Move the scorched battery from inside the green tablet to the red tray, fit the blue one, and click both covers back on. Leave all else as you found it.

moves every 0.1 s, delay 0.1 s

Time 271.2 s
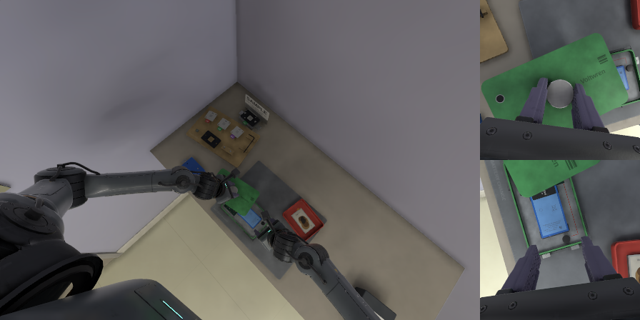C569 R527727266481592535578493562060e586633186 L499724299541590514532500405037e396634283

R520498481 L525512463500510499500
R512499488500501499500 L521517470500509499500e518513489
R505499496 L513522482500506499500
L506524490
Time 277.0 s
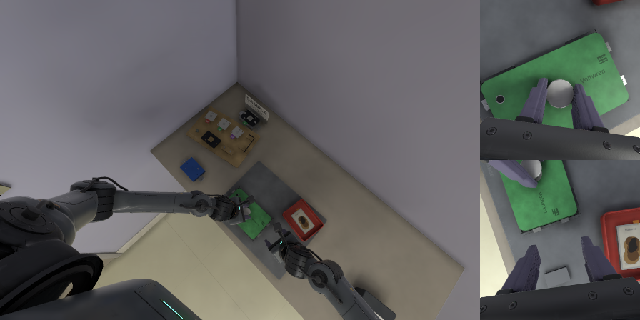C569 R534727260483592535580491560060e590630180 L508739285544589508518499402037e408642278

hold
L500500500
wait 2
L500502501
L501503501
L501502499
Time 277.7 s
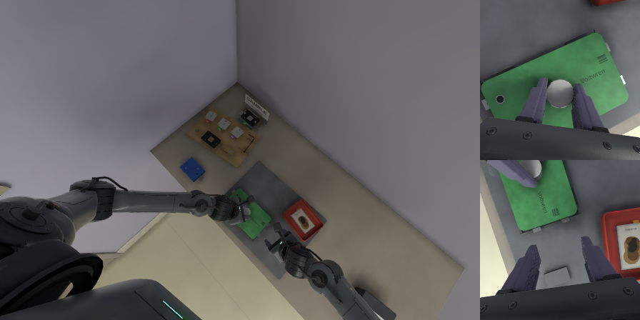C569 R534727260483592535580491560060e590630180 L508740285544589508518499402037e408642278

L500501500
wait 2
L500503500
L499506500
L498509499
L497513499
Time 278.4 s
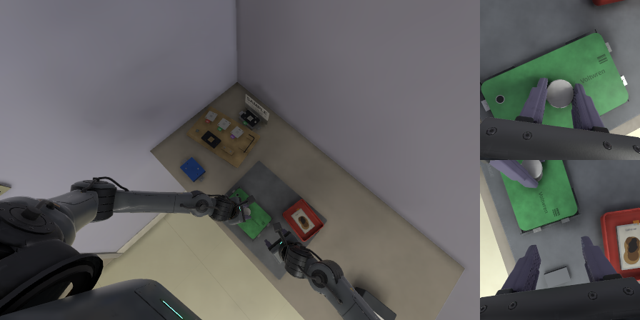C569 R534727260483592535580491560060e590630180 L509740285545589508518500402037e408642278

L496516499
L495519499
hold
L495517499
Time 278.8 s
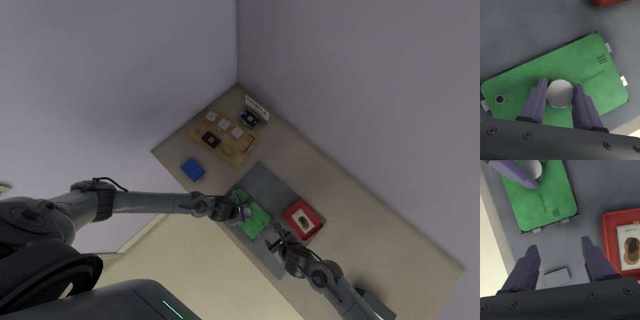C568 R535726257483592535579491561060e593629177 L510739281546588509520500402037e410640273

L497510499
L499503500
L500502500500500502500
hold
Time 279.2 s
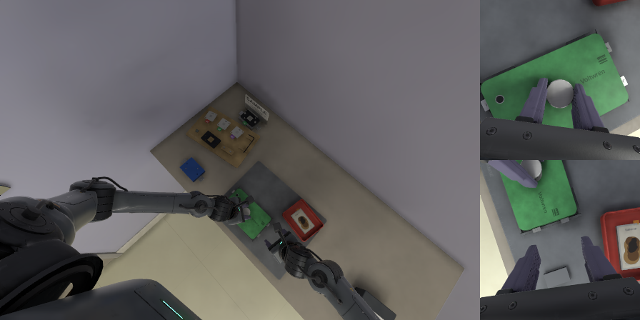C569 R534727260483592535580491560060e590631180 L508740285545589508519500402037e408642279

hold
hold
L500500500
L501499500
L501498500
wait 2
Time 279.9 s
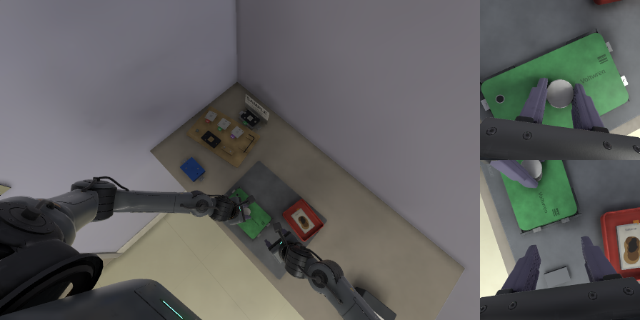C569 R533727260483592535580492560060e590630180 L508740285544589508519500402037e408642279

L501498500500500500514
hold
hold
hold
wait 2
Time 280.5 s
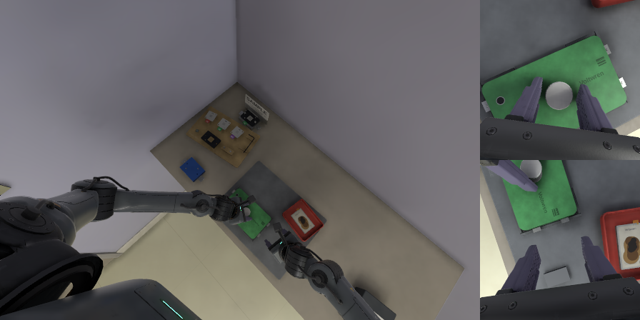C569 R534727260483592535580491560060e590630180 L509739285544589508519500402051e408642279

L498499500
L499494500
L499487500500500500509
L499478500500500501500
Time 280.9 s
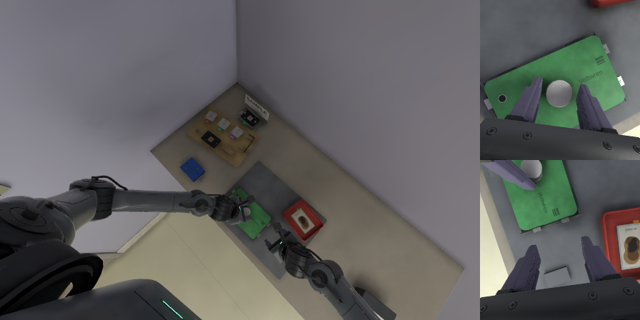C569 R534727260483592535580492560060e590630180 L508736285544589508519500402051e407641279

L499472501500500502500e490494503
L497471502499500503500e491494503
L497476502499500503500e494496504
L498484502500500503500
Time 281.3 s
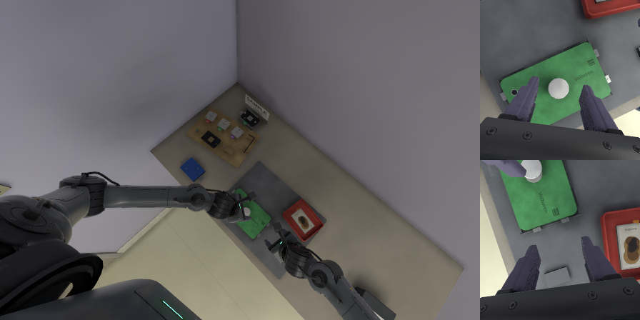C569 R535726257483592535579492561060e593629177 L509723282541591508520500402060e405637276

L499491500
hold
hold
hold
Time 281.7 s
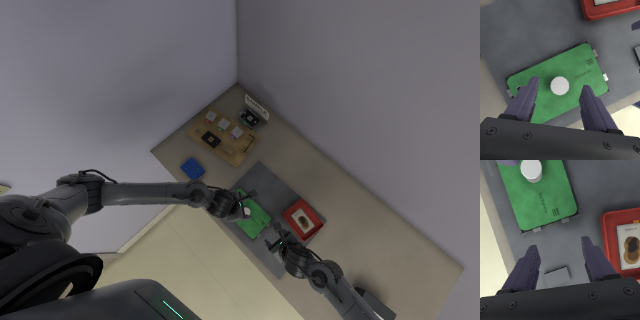C569 R534727260483592535580492560060e590630180 L507722286539592508519500402060e403638282

hold
L500500500
hold
hold
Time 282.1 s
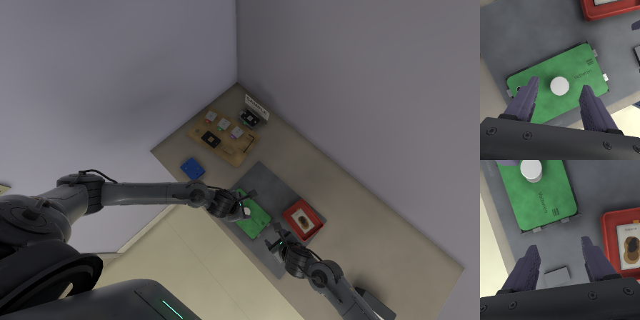C569 R534727260483592535580491560060e590630180 L507722286539592508519500402060e403638282

hold
hold
hold
hold
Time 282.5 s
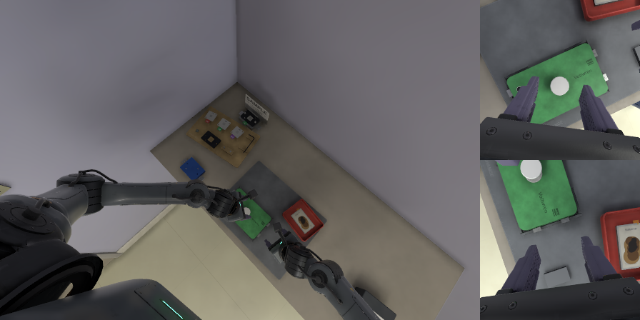C569 R534727260483592535580491560060e590630180 L507722286539592508519500402060e403638282

done
